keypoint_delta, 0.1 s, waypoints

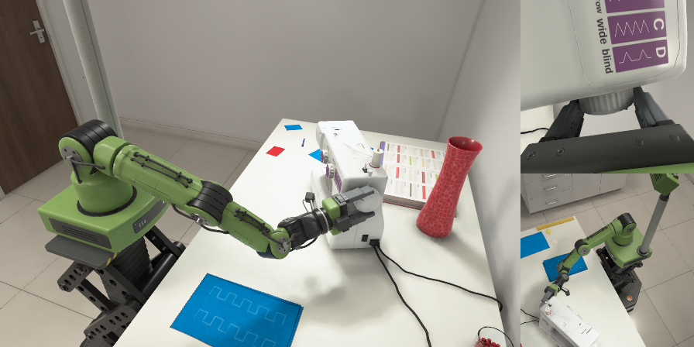R 288 578 707, 93 -20 31, -21 -98 0, 68. Camera 788, 0 56 83, 100 0 0

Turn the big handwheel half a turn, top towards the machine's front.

R502508501508507499487466498
